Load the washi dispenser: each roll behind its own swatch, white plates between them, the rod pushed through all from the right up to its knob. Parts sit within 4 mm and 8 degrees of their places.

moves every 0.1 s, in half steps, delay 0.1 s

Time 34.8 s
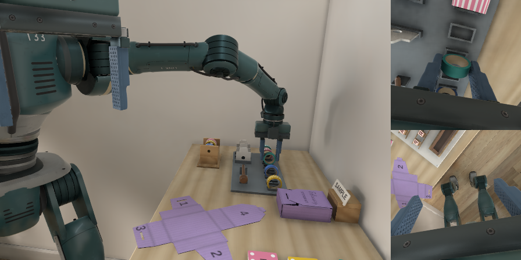C516 R465517320500600500428500431110e395474293 L565584465501600501598500483040e514499418

L460426513
L433442523
L412470531
L402494535e489460495
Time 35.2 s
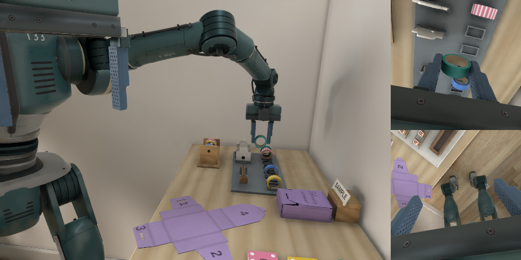C516 R464517320500600500428500431110e395474293 L552572469501600501598499483040e511487413

L399502537e491464504
L397502538e492466513
L398500536
L405500533
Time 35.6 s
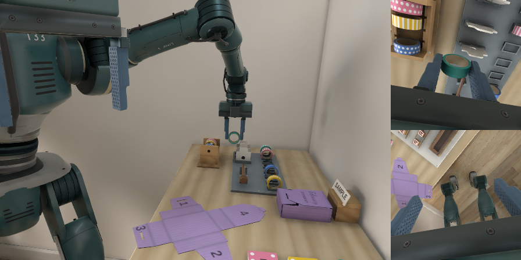C516 R464517320500600500428500431110e395474293 L533572476501600501598499483040e510481415

L420502529
L440502523
L460500513
L479500508
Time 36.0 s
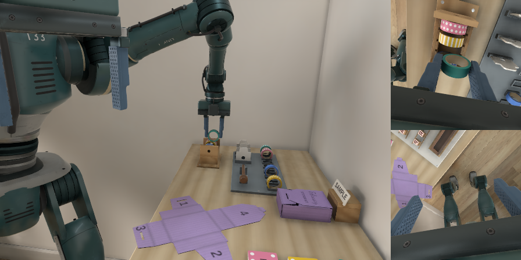C516 R464517320500600500428500431110e395474293 L517572482501600501598499483040e509477419

hold
hold
L502500499498500501500
hold
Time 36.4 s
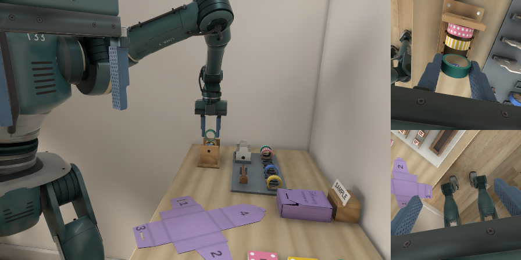C516 R464517320500600500428500431110e395474293 L515572483501600501598500483040e509476419

hold
L500506500
L500514500
L498526501
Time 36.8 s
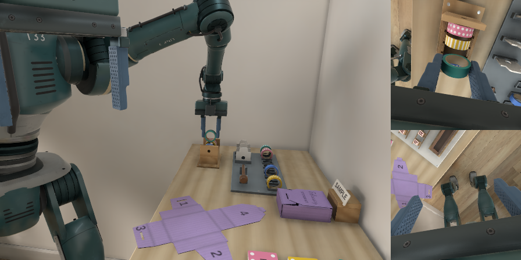C516 R464517320500600500428500431110e395474293 L515573483500600501599500483040e509477420

L498536501
L500540500e507512517
L502538499
L500528500
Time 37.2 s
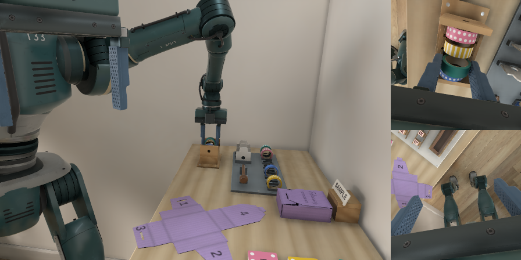C516 R464517320500600500428500431110e395474293 L515581483500600501599500483040e511479423

L500518500
L500508500
hold
hold
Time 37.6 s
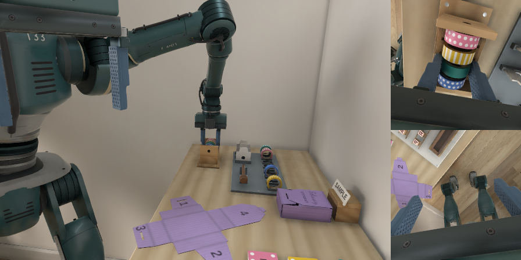C516 R464517320500600500428500431110e395474293 L515584483500600501599500483040e511481425

L500500500500500500511
hold
hold
hold
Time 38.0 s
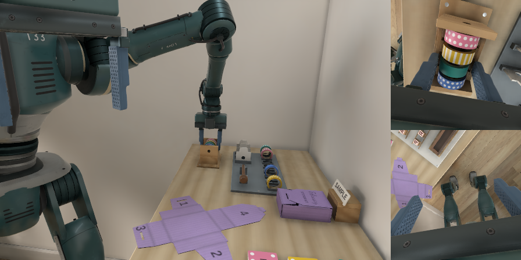C516 R464517320500600500428500431110e395474293 L515584483500600501599500483051e511481425

L500494500
L500486500
L500470500
L500450500
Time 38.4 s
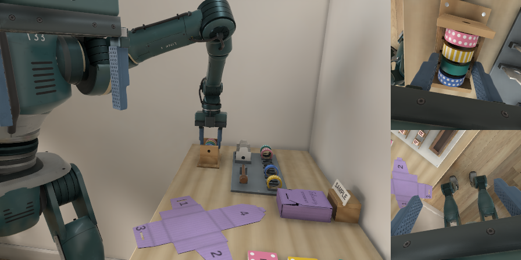C516 R464517320500600500428500431110e395474293 L515582483500600501599500483051e511481424

L509444499500514500500
L524456493500538500500
L536476492500554500468e491482491
L542490490500560500500e494488499
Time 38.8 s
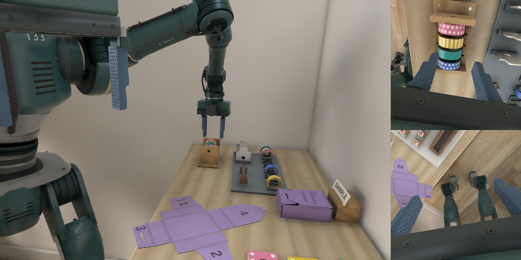C516 R464517320500600500428500431110e395474293 L519572482500600501594500465051e509476420

L541498488500562500500e498494501
L541500488500562500500e498496501
L541500488500562500500e499496506
L539500489500562500500
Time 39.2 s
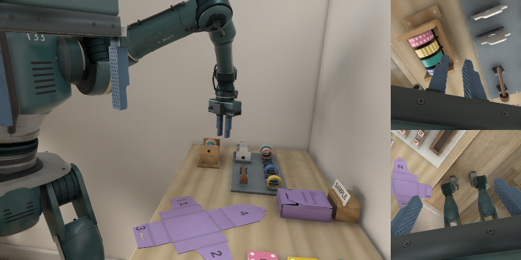C516 R464517320500600500428500431110e395474293 L529571479500600501563500423019e508474420

L541500488500564500500
L542502490500564500500
L542502490500562500500
L541502488500560500500e501498512
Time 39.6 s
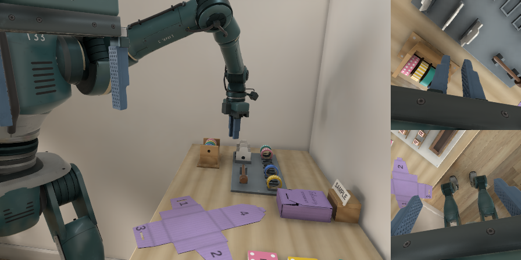C516 R464517320500600500428500431110e395474293 L537572477500600501526501403019e509475421

L536506489500556500500
L531516492500548500500
L521522495500534500500
L510524497500516500500
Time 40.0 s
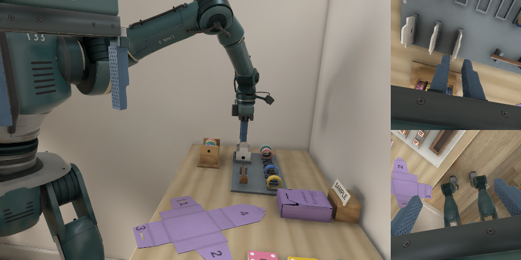C516 R464517320500600500428500431110e395474293 L545575475500600501485501401019e510477424

L503518498
hold
L500500500500500497500
L500500500
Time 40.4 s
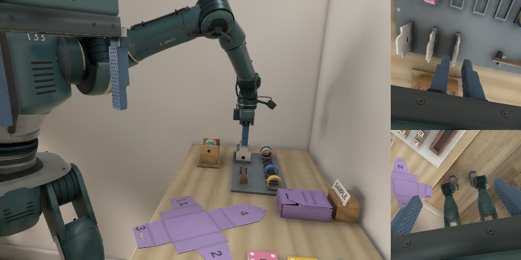C516 R464517320500600500428500431110e395474293 L545577475500600501483501402019e510478424

L500500500500500500500
L500504500
L500508500
L500516500
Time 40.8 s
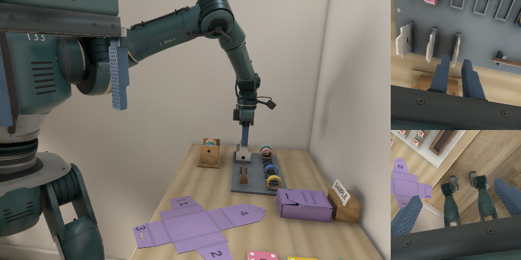C516 R464517320500600500428500431110e395474293 L545577475500600501483501402019e510478424

L501526502
L501528502
L501520502
L500510500
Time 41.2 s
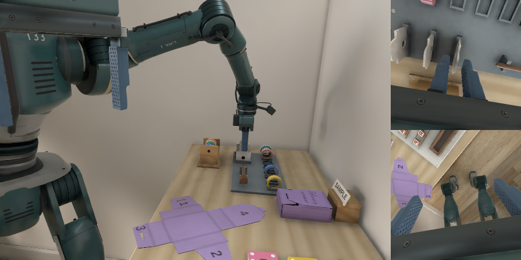C516 R465517320500600500428500431110e395474293 L545582475500600501483501402019e511481425

hold
hold
L500502500500500500481
hold
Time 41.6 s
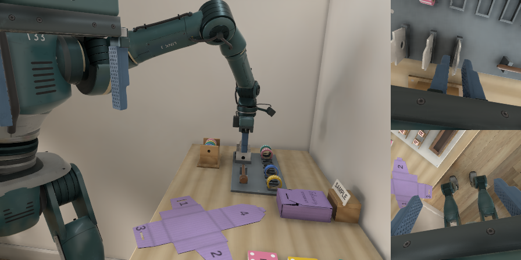C516 R464517320500600500428500431110e395474293 L545583475500600501483501402018e512482426

L500500500
hold
hold
hold
L500498500
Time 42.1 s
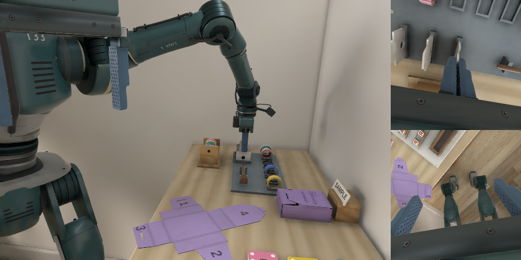C516 R464517320500600500428500431110e395474293 L545583475500600501483501402002e512482426

L500492500
L500482500e495484503
L500464500
L498446501
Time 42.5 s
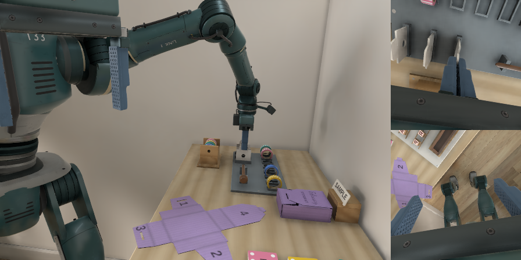C516 R464517320500600500428500431110e395474293 L545581475500600501483501402002e511480426

L492428503
L481424508
L453448521
L427478532e481460518
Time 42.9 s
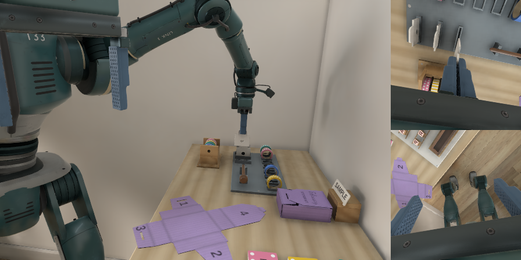C516 R464517320500600500428500431110e395474293 L540565477500600501483501402002e507470423

L415496536
L414502531
L423502523
L439502514
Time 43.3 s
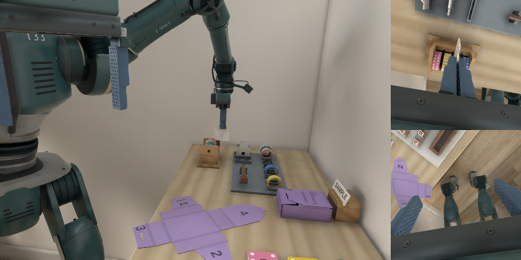C516 R464517320500600500428500431110e395474293 L524564483501600501483501402002e504464427

L460502509
L475502506
hold
hold
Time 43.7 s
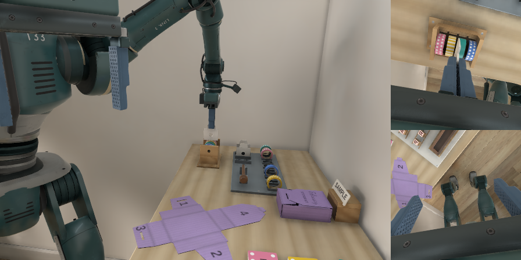C516 R464517320500600500428500431110e395474293 L516565485500600501483501402002e502461429

L500500500
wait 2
L500504500499500498500
L500510500499500496500
L498518501499500491500
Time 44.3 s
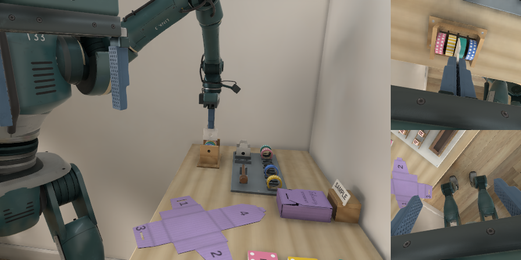C516 R464517320500600500428500431110e395474293 L516565485501600501483501402002e502461429

L497524502496500488500
L496526501497500485500e486484549
L496526501498500487500e486486549
L497520500499500491500e489492537
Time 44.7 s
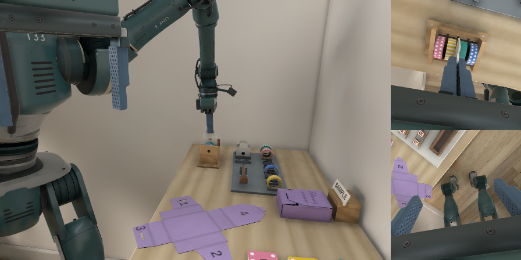C516 R464517320500600500428500431110e395474293 L515570486509600499483501402002e500459437

L500512500501500494500
L497506500500500497500
L497502500
L498502501500500503500
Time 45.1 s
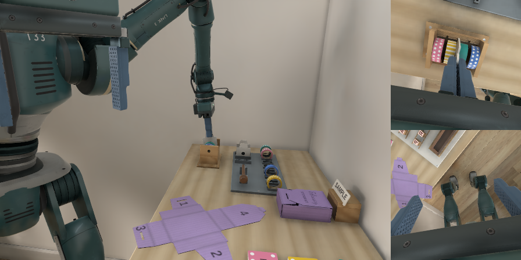C516 R464517320500600500428500431110e395474293 L514573486514599499483502401002e498458443

L498502501501500504500
L503502500503500510500
L504504499503500518500
L506508498503500518500
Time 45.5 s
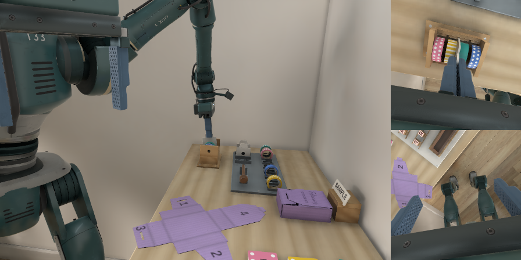C516 R464517320500600500428500431110e395474293 L515573486510599500483501401002e500460440

L504512499502500513500
L503514500502500506500
L500514500
L500508500
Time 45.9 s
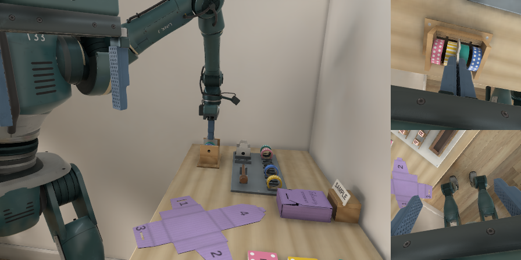C516 R464517320500600500428500431110e395474293 L516576485500600501483501402002e504465435

hold
hold
L500500500500500500511
hold
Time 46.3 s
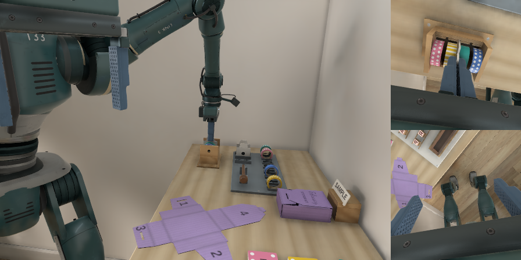C516 R464517320500600500428500431110e395474293 L516577485500600501483501402002e504466436

hold
hold
hold
L500492500
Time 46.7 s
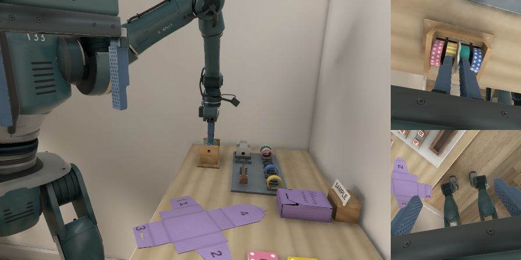C516 R464517320500600500428500431110e395474293 L516577485500600501483501402013e504466436

L504482499
L520474501
L538474502
L566482503
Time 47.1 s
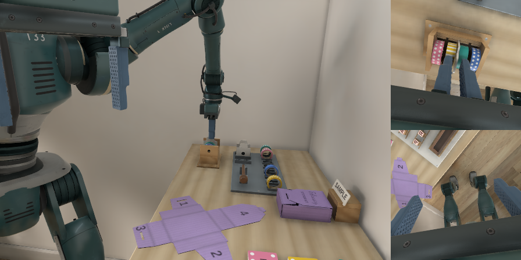C516 R464517320500600500428500431110e395474293 L518573485501600501483501401013e504465434

L587494502501500502507
L596500501
L594504502
L576512503e518540519
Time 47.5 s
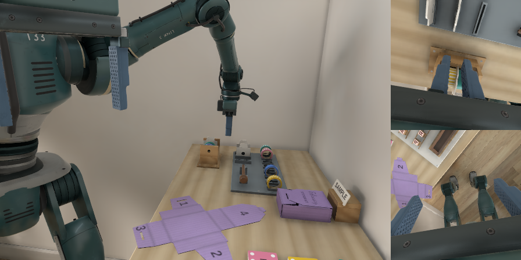C516 R465517320500600500428500431110e395474293 L535571486499600502483501402020e508472430

L553524502
L530526501
L512522499
hold
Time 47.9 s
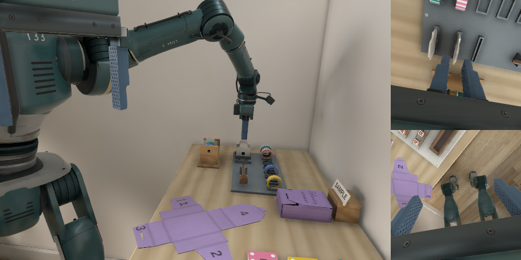C516 R465517320500600500428500431110e395474293 L547576486499600501483501402020e511481434

hold
L500500500
hold
L500502500
L498506501
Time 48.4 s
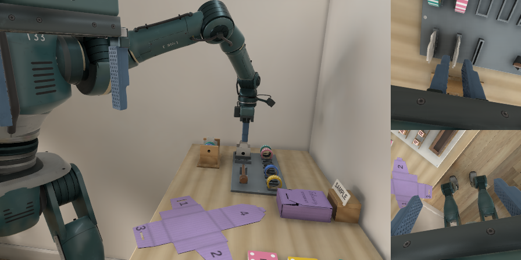C516 R464517320500600500428500431110e395474293 L547577486500600501483501402020e511481434

L498512501
L500522500
L500528500
L498524501
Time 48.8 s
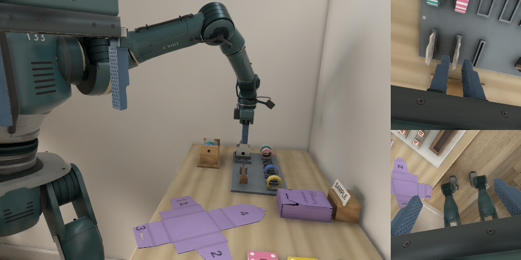C516 R464517320500600500428500431110e395474293 L547579486500600501483501402020e512482434

L500516500
hold
L500502500
L500500500500498500480
